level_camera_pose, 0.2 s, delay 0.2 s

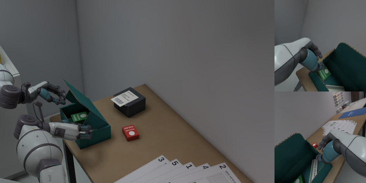R -226 1117 1274, 42 54 73, 87 -1 -49, 22, tips 21 36 153, 31 78 153, 6 80 154. L -344 1114 1472, 84 54 2, 2 0 -100, 22, tips 22 -37 153, 30 -79 153, 6 -80 155. Base. Camera 1235, 0 59 81, 100 0 0
R443779568542554573587499451022t500500500i500500500m500500500 L414778618584554502502500400022t500500500i500500500m500500500 B500500500

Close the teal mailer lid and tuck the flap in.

R441776563543553573587497451022i499500501 L408775618584554502502502400022i500500501
